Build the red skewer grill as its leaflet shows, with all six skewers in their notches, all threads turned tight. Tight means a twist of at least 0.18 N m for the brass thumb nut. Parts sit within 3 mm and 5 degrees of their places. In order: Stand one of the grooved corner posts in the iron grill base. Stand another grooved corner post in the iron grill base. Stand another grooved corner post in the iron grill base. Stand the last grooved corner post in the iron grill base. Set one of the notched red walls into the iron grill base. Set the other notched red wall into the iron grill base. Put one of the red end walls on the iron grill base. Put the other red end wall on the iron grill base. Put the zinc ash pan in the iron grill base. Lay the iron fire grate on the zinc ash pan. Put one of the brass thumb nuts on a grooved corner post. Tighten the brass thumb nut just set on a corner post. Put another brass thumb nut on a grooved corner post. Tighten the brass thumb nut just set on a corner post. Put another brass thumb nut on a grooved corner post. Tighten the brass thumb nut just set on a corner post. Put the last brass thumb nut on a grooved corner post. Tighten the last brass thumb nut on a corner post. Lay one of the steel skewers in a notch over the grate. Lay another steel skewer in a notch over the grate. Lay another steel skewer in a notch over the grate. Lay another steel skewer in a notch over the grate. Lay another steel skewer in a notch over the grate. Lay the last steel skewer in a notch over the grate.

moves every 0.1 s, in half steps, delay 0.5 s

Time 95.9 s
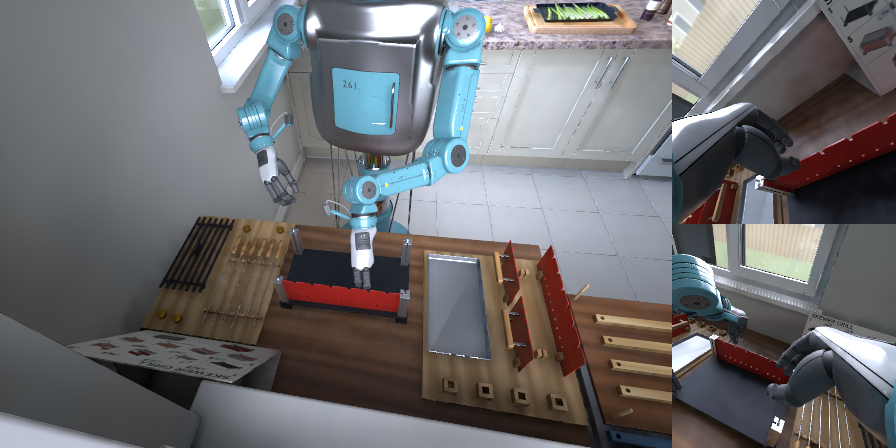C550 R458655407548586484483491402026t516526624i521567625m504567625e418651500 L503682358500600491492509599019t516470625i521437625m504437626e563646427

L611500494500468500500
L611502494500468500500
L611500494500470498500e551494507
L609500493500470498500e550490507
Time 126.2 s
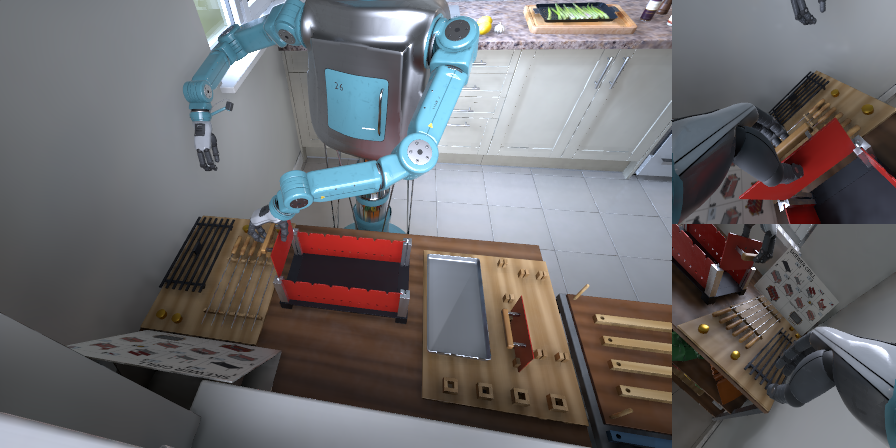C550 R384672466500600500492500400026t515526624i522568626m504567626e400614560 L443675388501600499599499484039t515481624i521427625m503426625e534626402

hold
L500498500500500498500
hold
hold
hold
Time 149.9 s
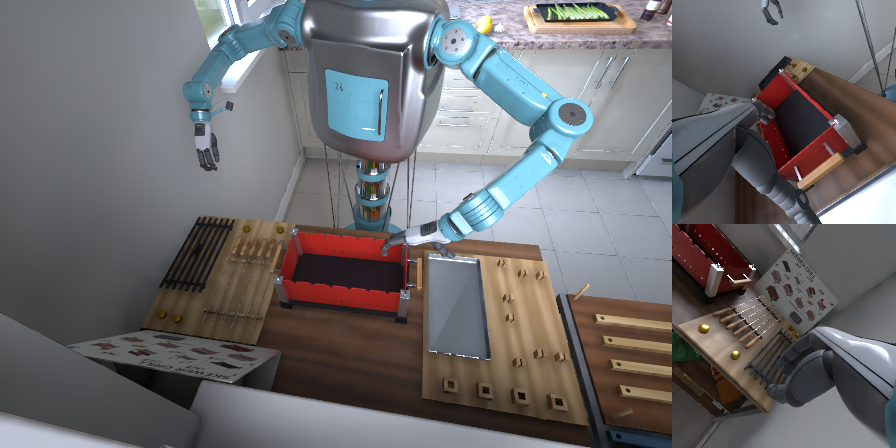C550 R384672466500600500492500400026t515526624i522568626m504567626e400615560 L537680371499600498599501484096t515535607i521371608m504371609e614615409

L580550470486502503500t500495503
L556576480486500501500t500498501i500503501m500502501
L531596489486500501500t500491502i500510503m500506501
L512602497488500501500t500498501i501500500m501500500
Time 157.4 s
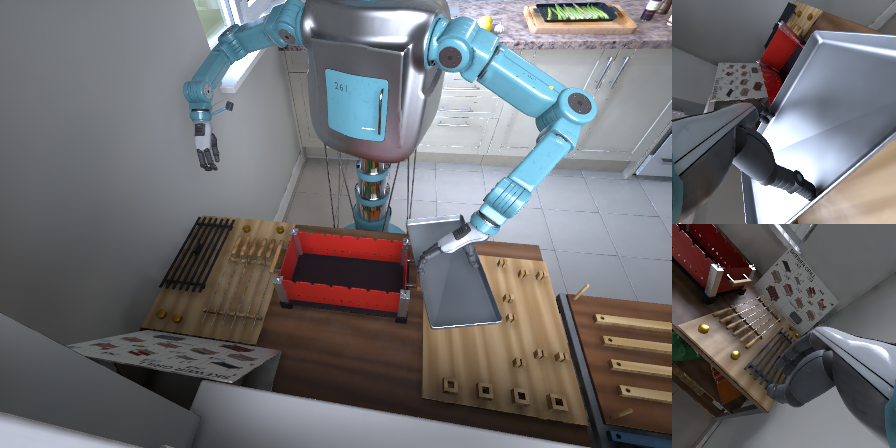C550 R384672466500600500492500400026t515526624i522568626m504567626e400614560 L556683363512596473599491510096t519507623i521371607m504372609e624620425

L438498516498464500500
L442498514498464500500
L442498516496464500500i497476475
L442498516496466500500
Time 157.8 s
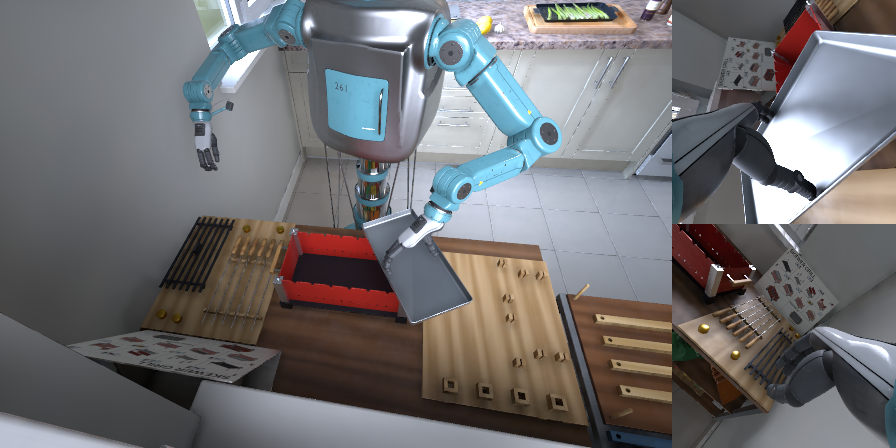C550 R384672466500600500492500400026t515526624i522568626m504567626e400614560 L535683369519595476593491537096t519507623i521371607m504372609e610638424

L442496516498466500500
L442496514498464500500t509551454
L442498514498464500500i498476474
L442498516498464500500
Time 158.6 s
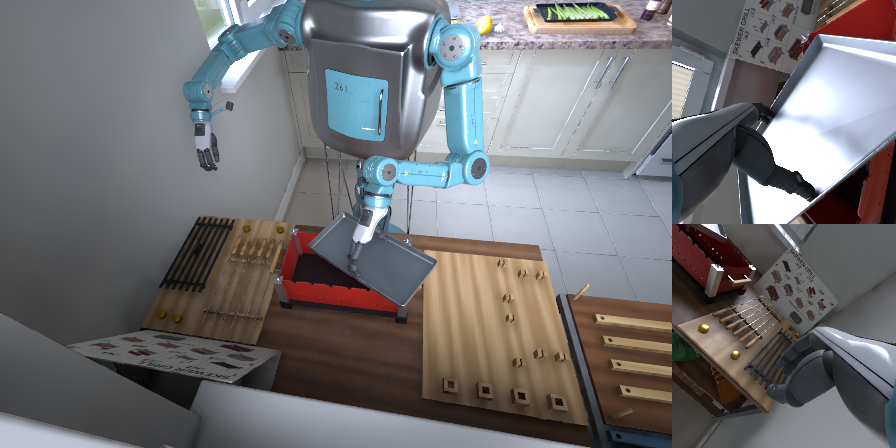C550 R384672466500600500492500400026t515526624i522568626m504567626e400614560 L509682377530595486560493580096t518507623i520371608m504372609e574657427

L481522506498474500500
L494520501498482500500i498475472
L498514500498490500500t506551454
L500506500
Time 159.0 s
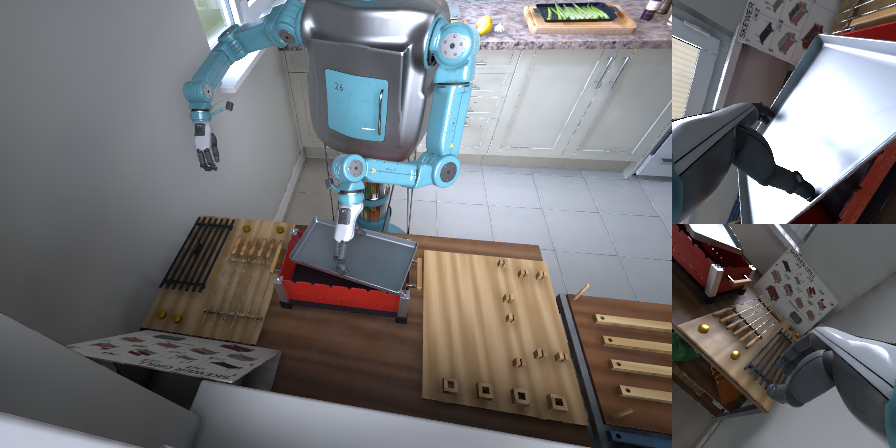C550 R384672466500600500492500400026t515526624i522568626m504567626e400614560 L497682380533594494537493593096t518507623i520371608m504372609e556658429

hold
L500498500m497471475
hold
hold
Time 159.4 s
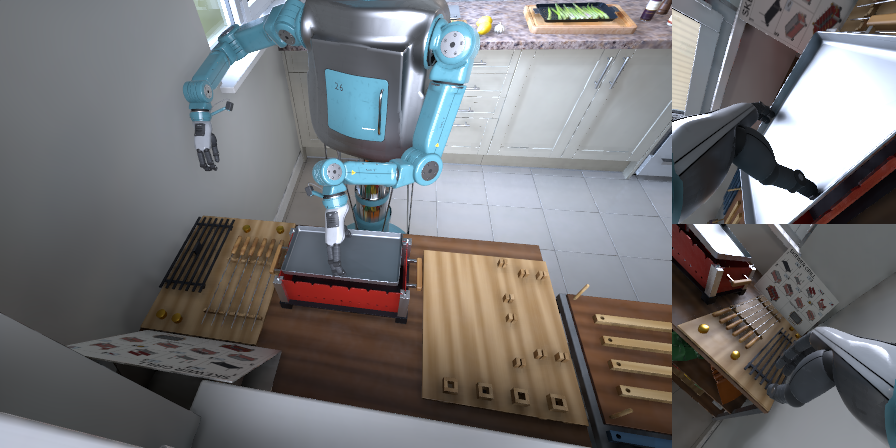C550 R384672466500600500492500400026t515526624i522568626m504567626e400614560 L492686382535594500518494598096t521507623i522371607m505372609e546657431

Lt509552455i498475473
hold
L500498500
hold
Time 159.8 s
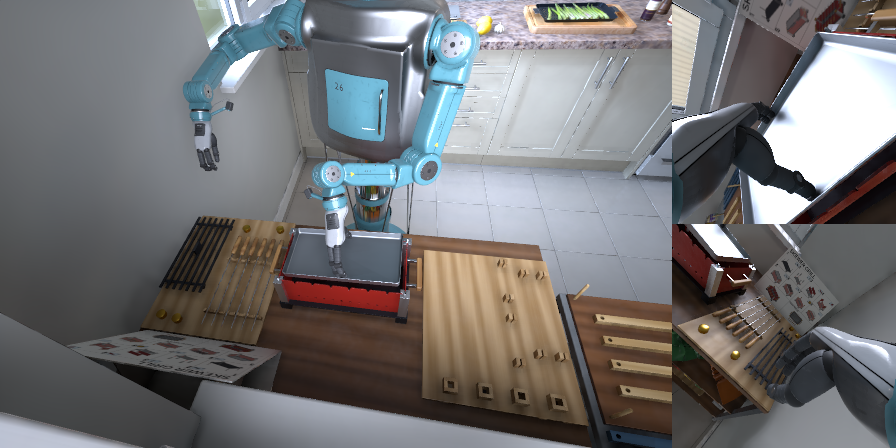C550 R384672466500600500492500400026t515526624i522568626m504567626e400614560 L492687382535594500516494599096t519507623i521371607m505372609e546657432

L500498500500498500500i498475472
hold
hold
hold
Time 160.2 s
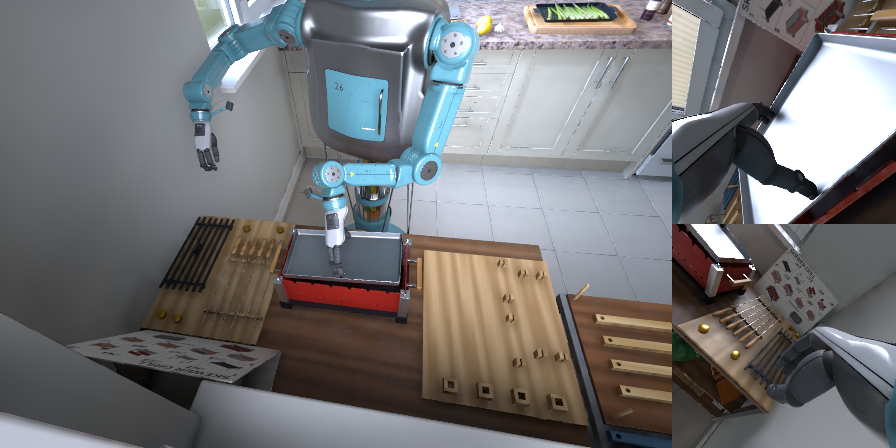C550 R384672466500600500492500400026t515526624i522568626m504567626e400615560 L492688382535594500516494599096t521506623i521371608m504372609e546657432

L500498500500500502500t504552454i499476472
L500498500502500504500m497471476
L502500500502502504500t504552455
L502500502500502504500
L500500502500500504500
L500500502502500504500t506552455i499476474
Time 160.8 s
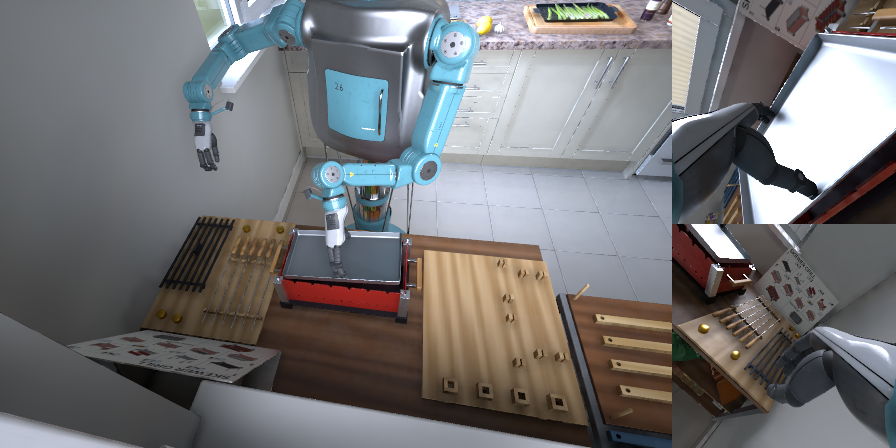C550 R384672466500600500492500400026t515526624i522568626m504567626e400615560 L492688382535594500515494599096t521506623i521371608m504372609e546657432

L500500500502500504500
Li499476475
L500498500500500504500
L502500502502500504500i499477476
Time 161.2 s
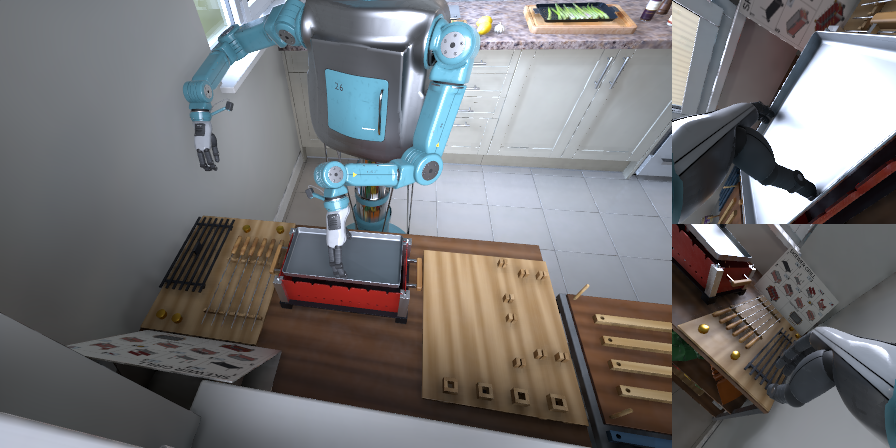C550 R384672466500600500492500400026t515526624i522568626m504567626e400614560 L493688382533595501516494598096t520507623i521371607m504372609e547657432

L502500502502500504500
L500502500
L500506500m496471476
L500508500
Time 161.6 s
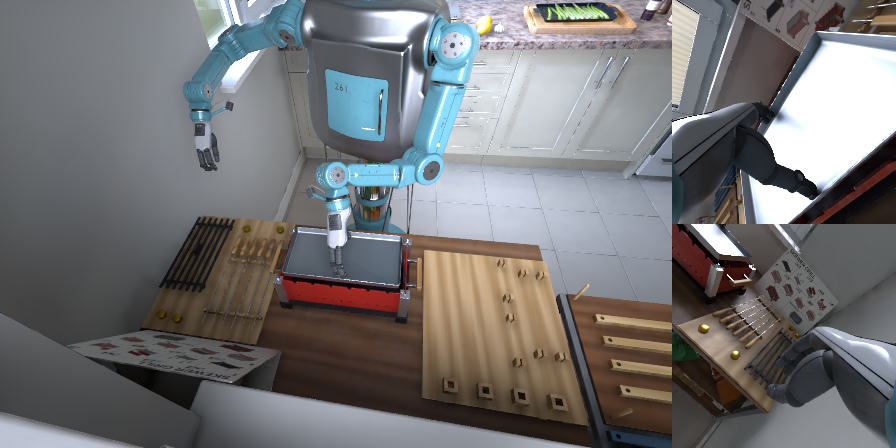C550 R384672466500600500492500400026t515526624i522568626m504567626e400614560 L492688382530595502516493598096t521506623i521371607m504372609e548658432

L500508500
L500510500
L500510502i500477476
L500508502
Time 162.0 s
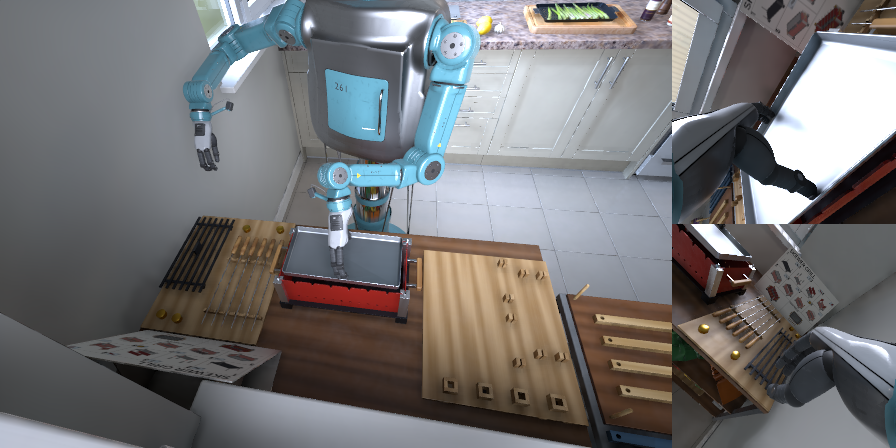C550 R384672466500600500492500400026t515526624i522568626m504567626e400614560 L493689382528596502517493598096t521507623i521371607m504372609e549658433

L500508500
L500508500
L500508500
L500508500
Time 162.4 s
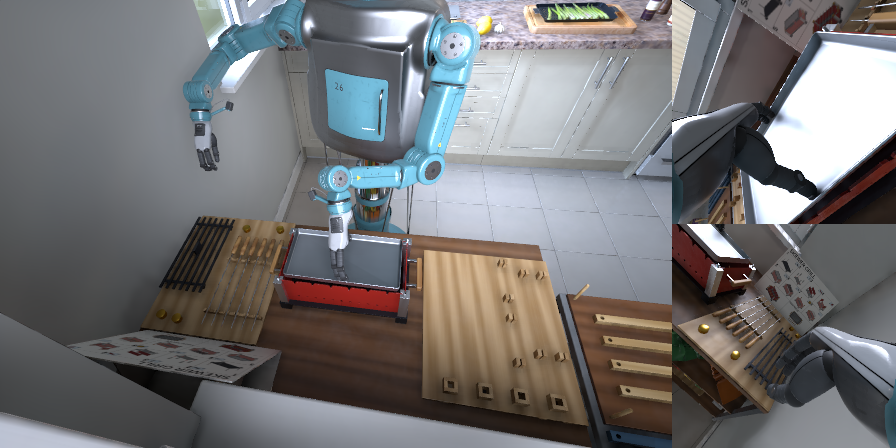C550 R384672466500600500492500400026t515526624i522568626m504567626e400614560 L493692382528596502517493598096t520507623i521371607m504372609e549659434

hold
Lt505552455
Lt506552455
Lt507552455
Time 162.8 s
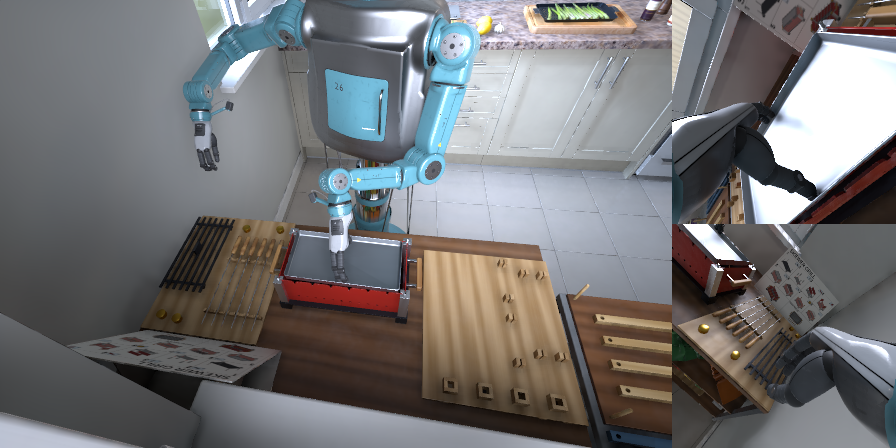C550 R384672466500600500492500400026t515526624i522568626m504567626e400614560 L493694382528596502516493598096t520507623i521371607m504372609e549659434

hold
hold
hold
hold
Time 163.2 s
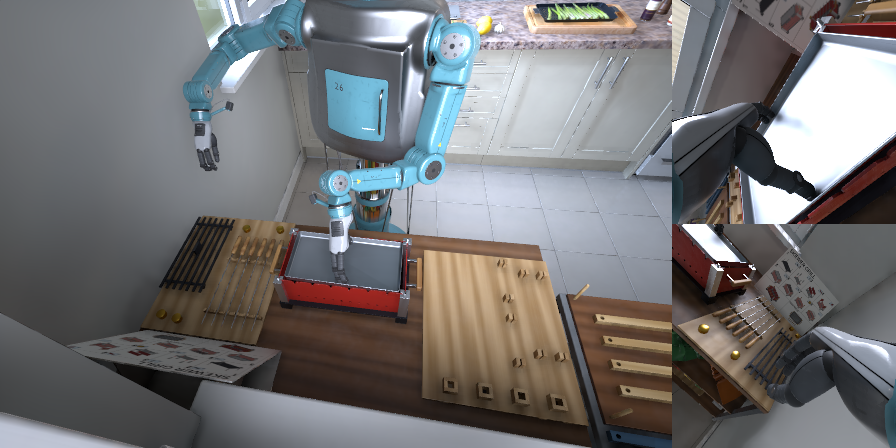C550 R384672466500600500492500400026t515526624i522568626m504567626e400614560 L493695382528596502516493598096t519507623i521371607m504372608e549659434

Li501477477
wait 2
Lt505552455
Li501477475
L500504500
L500516500i500476474
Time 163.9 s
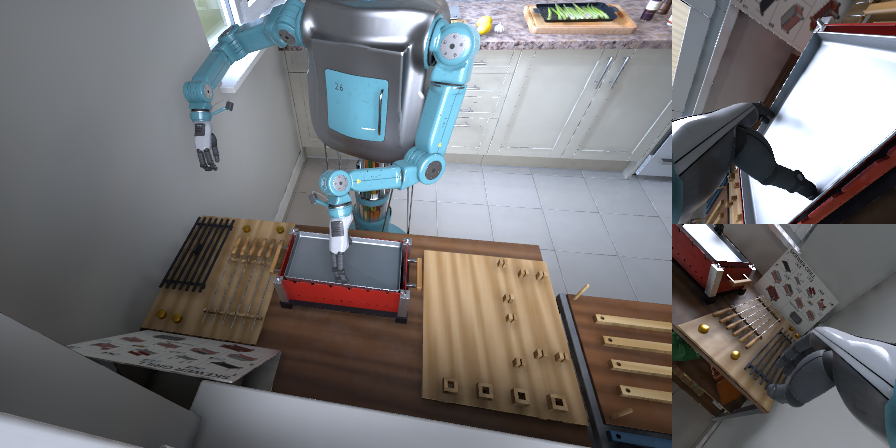C550 R384672466500600500492500400026t515526624i522568626m504567626e400614560 L493695382528596502516493598096t520507623i521371607m504372609e549659434

L500534502
L500548502i500476474
L498558502498500500500
L498560500i500476473e502500502
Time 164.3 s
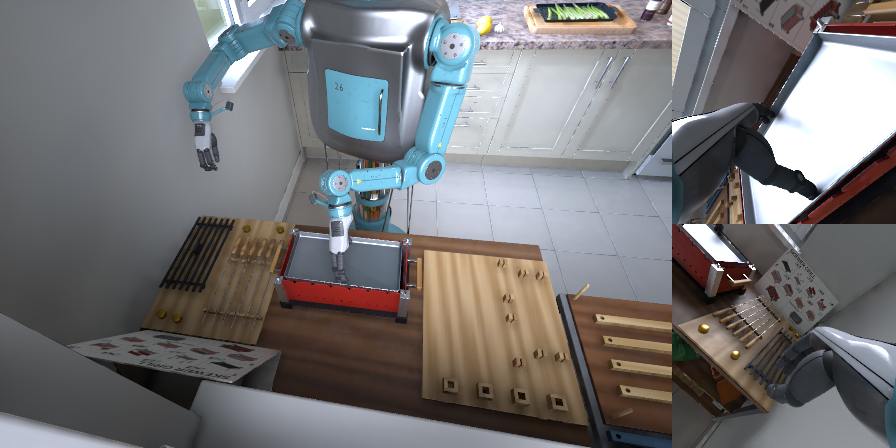C550 R384672466500600500492500400026t515526624i522568626m504567626e400614560 L493695382528596502516493598096t521507623i521371608m504372609e549659434

L500556500498500500500
L500546500
L500536502m495471476
L498526502
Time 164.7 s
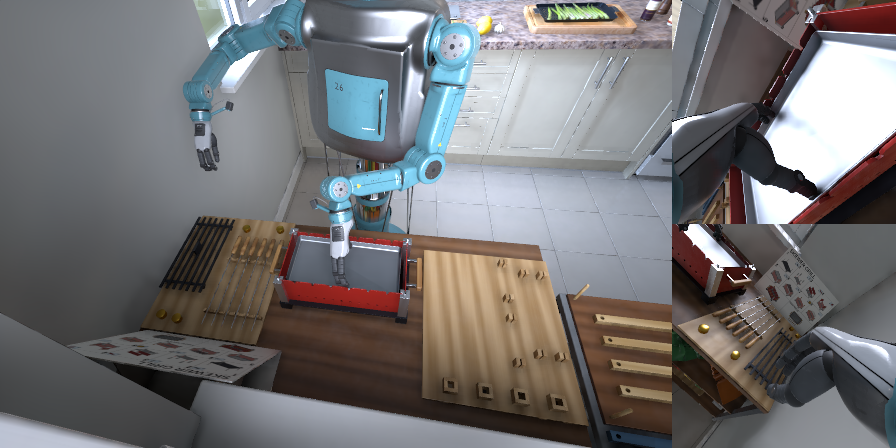C550 R384672466500600500492500400026t515526624i522568626m504567626e400614560 L493702382528596503516493598096t521507623i522371608m504372608e550660436

L498516500t498533483i500495498m498493499
L498506496t496526488i500501503m499500503
L501500494t495521490i500508507m500507507
L503502494t496519491i500504504m500503504
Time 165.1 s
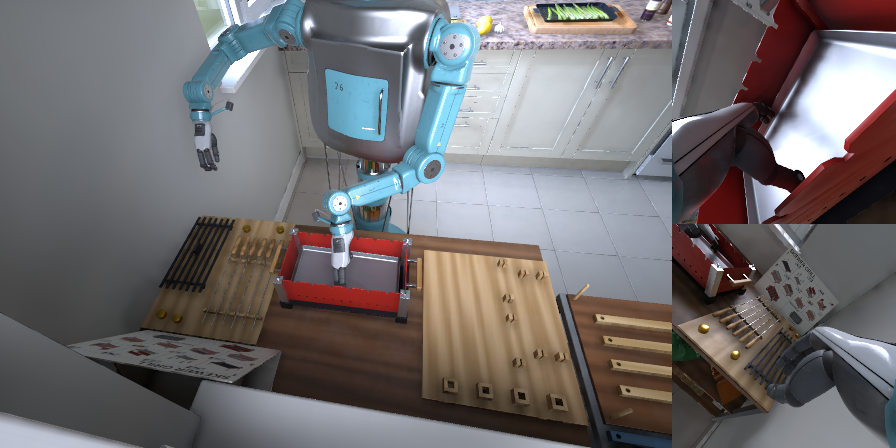C550 R384672466500600500492500400026t515526624i522568626m504567626e400614560 L493714382529596502516493598096t520507623i522371607m504372608e549660437

L502502496t497515492i500504503m500503503
L500502496t498512494i500503503m500502503
L500502496t498508496i500503503m500502503
Lt499503499i500502501m500498500
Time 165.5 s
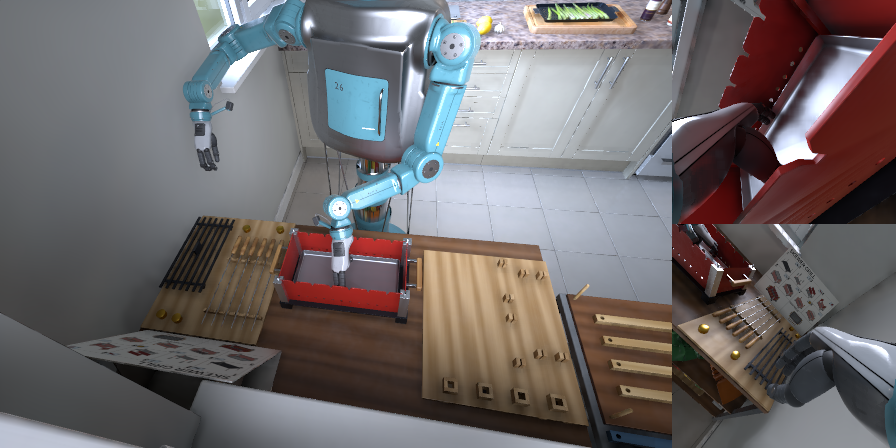C550 R384672466500600500492500400026t515526624i522568626m504567626e400614560 L492718382528596501516495599096t519510623i521374610m504375611e549660437

Lt499491503i500509504m501503501
Lt500480506i500516506m501507502
Lt500505498i501498499m500498500
hold
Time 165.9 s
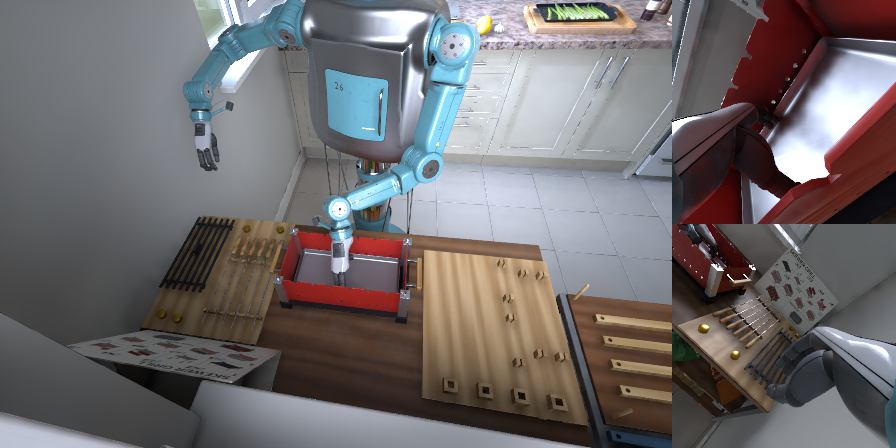C550 R384672466500600500492500400026t515526624i522568626m504567626e400614560 L492718380528596500516495599096t516518619i521382616m504383617e548659436

Li501492496
Li501495498
Li500499500
Lt499505498i500501501
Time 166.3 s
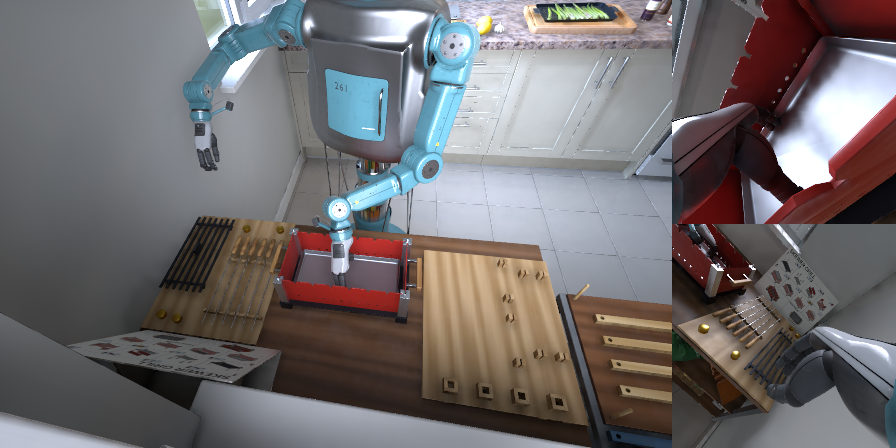C550 R384672466500600500492500400026t515526624i522568626m504567626e400614560 L492718380528596501516495599096t515512621i520389620m504387620e548659436

L500500500500500500500m500497499
Lt499506497
L502500498t499507497m501496499
L502500498502500498500
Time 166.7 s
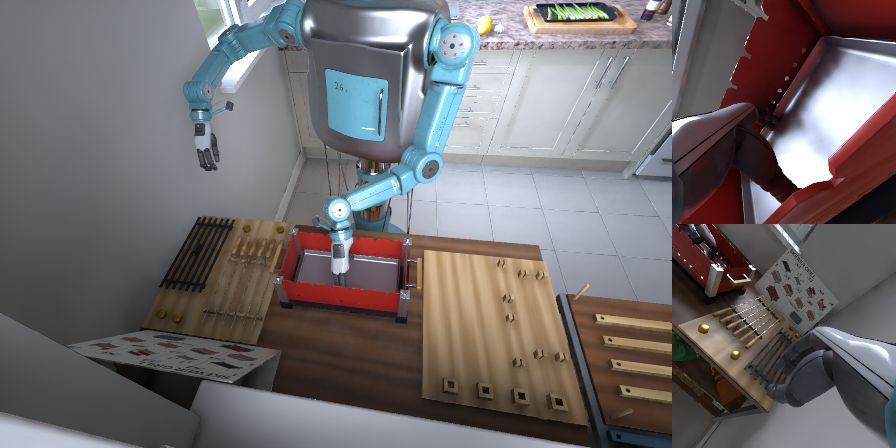C550 R384672466500600500492500400026t515526624i522568626m504567626e400614560 L492718380528596501516494598096t516519619i522382617m504385620e548659436

L502500500t500508496m500495499
L500500500502500500500
Lt500509495m500494498
Lt499510495m500493498
Lt498510494
L498502498t498511493m499492497
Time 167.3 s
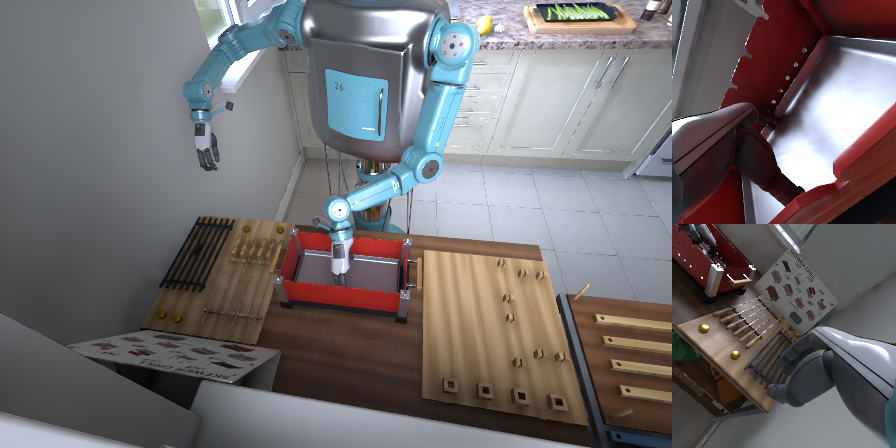C550 R384672466500600500492500400026t515526624i522568626m504567626e400614560 L492718380529596501516494599096t516520619i521384618m505386620e548659436

hold
Lt497513492m499491496
L500500498t502515491m500490496
Lt497516490i500499499m500489496
Lt502519488m500488496
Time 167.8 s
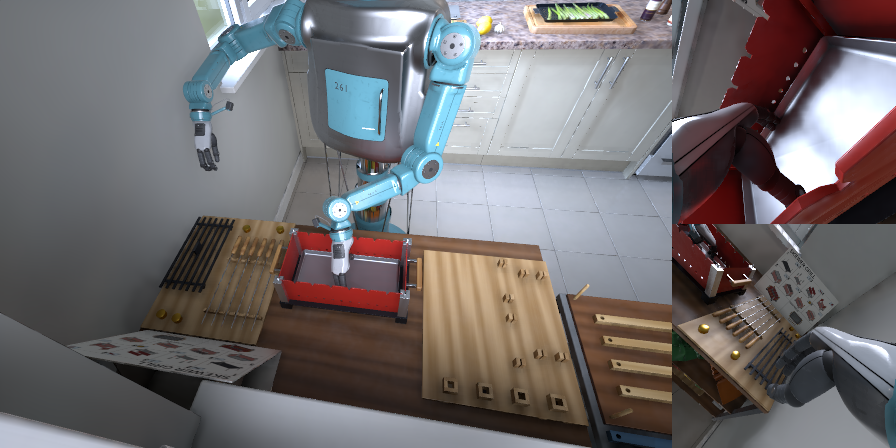C550 R384672466500600500492500400026t515526624i522568626m504567626e400614560 L492718380528596501516495599096t516520619i521384618m505386620e548659436

Lt501521487m500487496
Lt502523484m500485495
Lt500525481i500497498m500484494
Lt502526481m500483494
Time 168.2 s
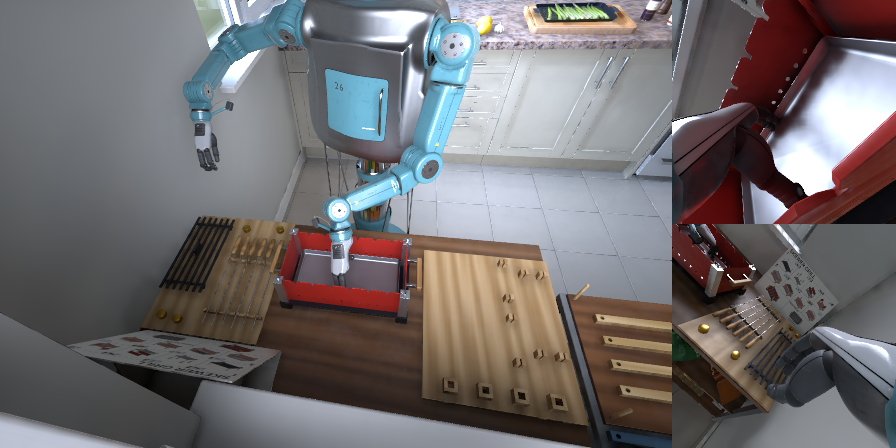C550 R384672466500600500492500400026t515526624i522568626m504567626e400614560 L492718380528596500516495599096t514520618i521385619m504387620e548659436

Lt504526481i499496498m500482493
Lt501525482m500481493
Lt502525481i499495498m500480492
Lt501525481i499495498m500479492
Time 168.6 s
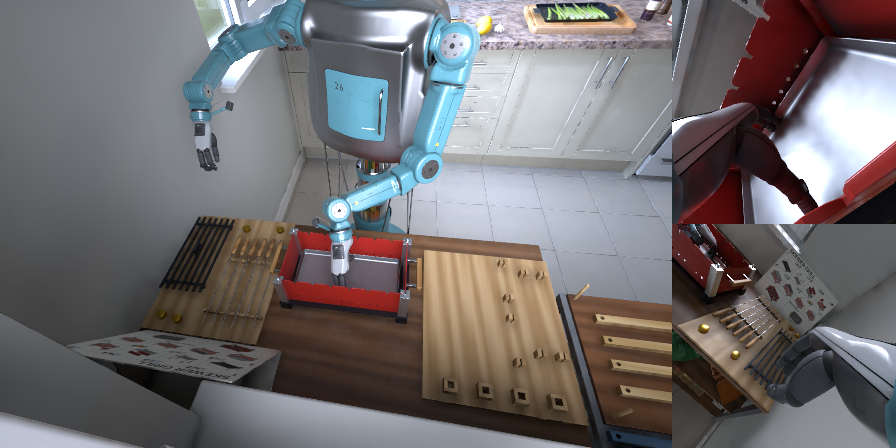C550 R384672466500600500492500400026t515526624i522568626m504567626e400614560 L492717379528596500516495599096t515521618i521386619m504388621e548659435

Lt498525481i499494498m500478491
Lt501525482m500478491
L498502498m500477490
L498502496t499525481i500494497m500476490
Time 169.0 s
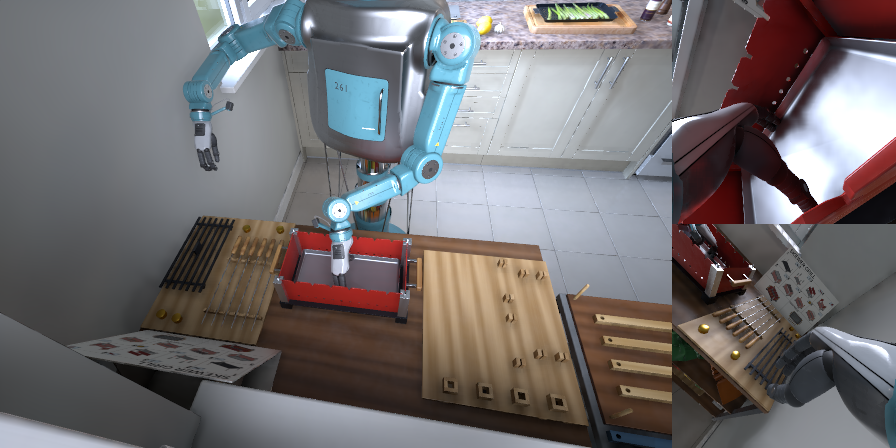C550 R384672466500600500492500400026t515526624i522568626m504567626e400614560 L492717379528596500516495599096t515521619i521386618m504388621e548659435

L496502496t500526480m501476489
Li500493496m501475488
Lt503526481m501475488
L500500498t502525481i501493496m501474487
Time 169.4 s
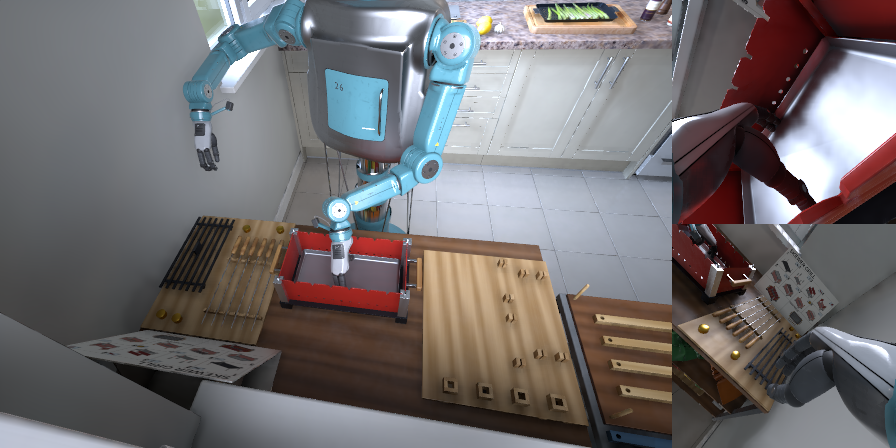C550 R384672466500600500492500400026t515526624i522568626m504567626e400614560 L492717379528596500516495599096t514521619i521385619m504388621e548659436

Lt501526481m501474487
Lt503526481i501493497m501473487
Lt504526481
Lm501473486
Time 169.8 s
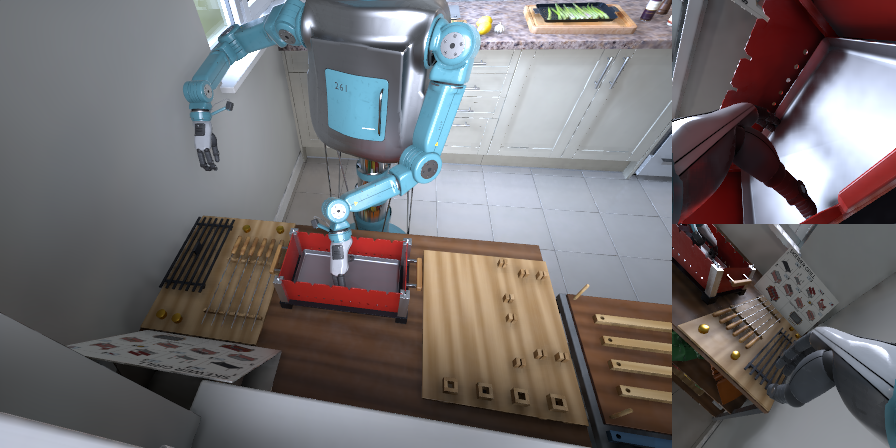C550 R384672466500600500492500400026t515526624i522568626m504567626e400614560 L491718379528596500516495599096t512521619i521385619m503387621e547659435

Lt503527480m501473486
Lt502527480i500494496
Lt501528479m501473485
Lm501472485
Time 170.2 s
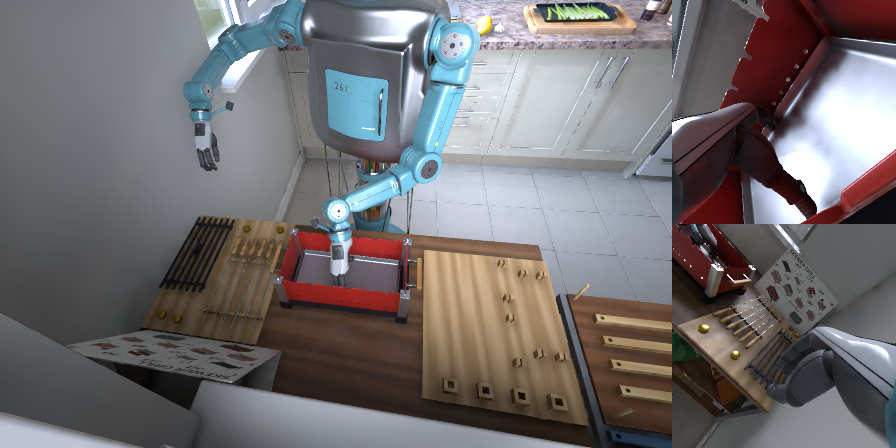C550 R384672466500600500492500400026t515526624i522568626m504567626e400614560 L492718379529596501516495599096t513520619i521384618m504386620e547659435

Lt500527480
Lt502527480
Lt502528480i500495498m501472485
Lt505527479
Lt499526479m501472484
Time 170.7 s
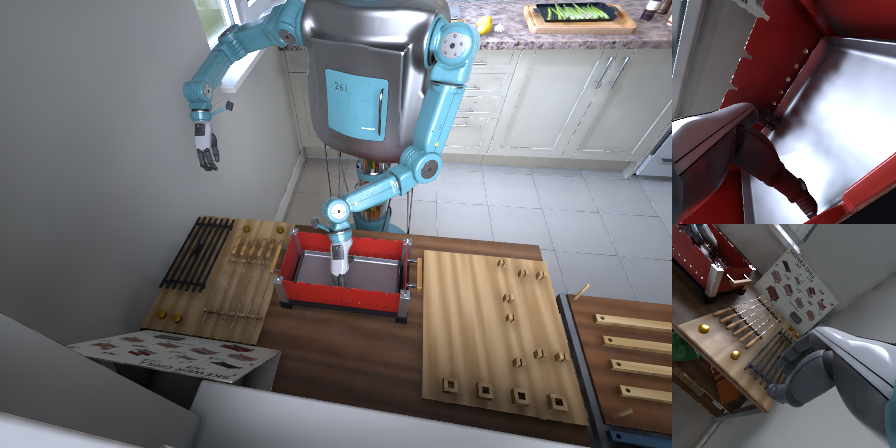C550 R384672466500600500492500400026t515526624i522568626m504567626e400614560 L492718379529596501516495599096t514519620i521383618m504385620e547659435

Lt495527478
Lt496528479
L500500500t497527479i500497498m500473484
L502500500t499527479
